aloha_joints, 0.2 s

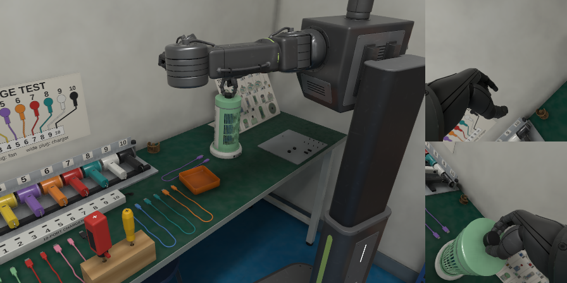R joints 73 11 -90 87 42 -62 59, 542 97 1083, 0 2 -100, 89 45 1, 27, tips 12 19 104, 19 58 105, 6 59 105, -8 36 47, -18 35 43. L joints 78 97 -84 130 33 -43 66, 487 387 1230, 42 4 -91, -90 -8 -42, 23, tips 13 -15 104, 13 -64 105, 6 -37 62, -8 -33 55, -18 -33 50. Torso joints 917. Base. Camera -588 836 1582, 76 -45 -48, -50 -87 2
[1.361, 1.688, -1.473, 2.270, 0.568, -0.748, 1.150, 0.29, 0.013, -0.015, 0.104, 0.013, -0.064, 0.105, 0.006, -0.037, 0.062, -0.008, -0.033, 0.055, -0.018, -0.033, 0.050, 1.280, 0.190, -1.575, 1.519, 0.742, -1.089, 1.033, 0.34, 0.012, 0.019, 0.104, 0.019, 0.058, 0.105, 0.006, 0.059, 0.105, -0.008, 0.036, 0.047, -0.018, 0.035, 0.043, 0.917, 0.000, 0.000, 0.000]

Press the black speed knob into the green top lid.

[1.360, 1.687, -1.474, 2.268, 0.568, -0.747, 1.150, 0.29, 0.012, -0.015, 0.104, 0.013, -0.064, 0.105, 0.006, -0.037, 0.062, -0.008, -0.033, 0.055, -0.017, -0.032, 0.049, 1.280, 0.188, -1.575, 1.517, 0.744, -1.089, 1.032, 0.41, 0.012, 0.016, 0.105, 0.020, 0.062, 0.105, 0.006, 0.062, 0.105, -0.008, 0.036, 0.047, -0.018, 0.035, 0.043, 0.917, 0.000, 0.000, 0.000]
